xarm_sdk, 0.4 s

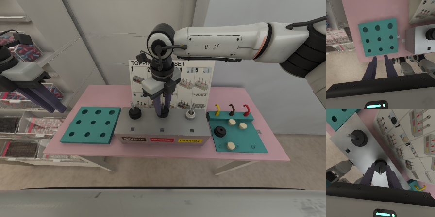R 429 2 150, 0 -1 -100, 68 -73 1, 40. L 385 384 207, 0 0 -100, -3 -100 0, 28. Base. Head 0 52. Camera 145 0 515, 61 0 -79, 0 -100 0
right.set_servo_cartesian([428.8, 1.9, 150.0, 179.7, 0.1, 42.8])
right.set_gripper_position(267)
left.set_servo_cartesian([385.1, 384.0, 206.6, 180.0, -0.2, -1.4])
left.set_gripper_position(183)
base.move(0.0, 0.0, 0.0)
head.move(0.0, 52.1)

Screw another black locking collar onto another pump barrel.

right.set_servo_cartesian([428.5, 2.5, 140.2, 179.7, 0.0, 42.8])
right.set_gripper_position(226)
left.set_servo_cartesian([385.0, 384.0, 206.6, 180.0, -0.2, -1.4])
head.move(0.1, 52.1)
